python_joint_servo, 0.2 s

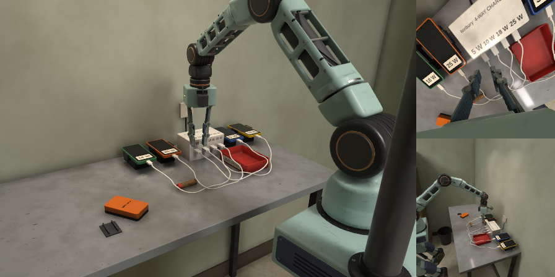R joints 2 42 -7 80 5 58 15, 611 -64 900, 1 0 -100, -42 -91 0, 28. Torso joints 312. Base. Camera -223 608 1316, 71 -61 -36, -64 -77 3
arm.servo_j([0.030, 0.729, -0.122, 1.396, 0.092, 1.010, 0.263])
arm.gripper.move(0.028)
torso.move(0.312)
base.move(0.000, 0.000, 0.000)

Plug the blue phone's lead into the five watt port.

arm.servo_j([-0.026, 0.696, -0.160, 1.452, 0.114, 0.999, 0.430])
